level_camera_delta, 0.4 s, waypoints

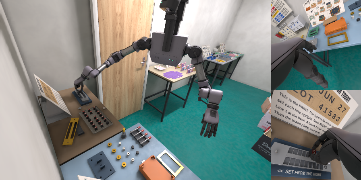R -503 699 1101, 0 100 -1, -92 0 -39, 3, tips 15 33 124, 21 59 125, 5 44 63, -12 42 56, -28 40 51. L 484 597 587, 0 100 0, 38 0 92, 96, tips 15 12 123, 26 -105 124, 5 -106 125, -16 -106 122, -40 -102 103. Base. Camera 795, 4 51 86, 100 -8 0

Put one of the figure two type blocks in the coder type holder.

R462516549499501501497t502509497i499491497m500500500r500499500l500500500 L500500500500500500500 B500500500
